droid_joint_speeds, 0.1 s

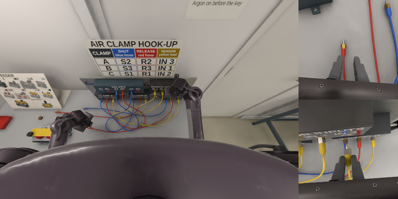R joints 3 -3 0 107 -56 -94 56, 484 -151 182, 30 0 -95, -1 -100 0, 12. L joints -28 21 22 110 -49 -74 110, 317 430 84, 11 29 -95, 94 -33 1, 23. Torso joints 934. Base. Head 0 60. Camera 120 2 778, 50 0 -87, 0 -100 0

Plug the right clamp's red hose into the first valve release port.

[0.07, 0.03, -0.01, -0.08, 0.01, 0.03, 0.00, 1.00, -0.05, 0.23, -0.14, -0.34, 0.28, 0.30, 0.10, 0.79, -0.003, 0.000, 0.000, 0.00, 0.00, 0.00]
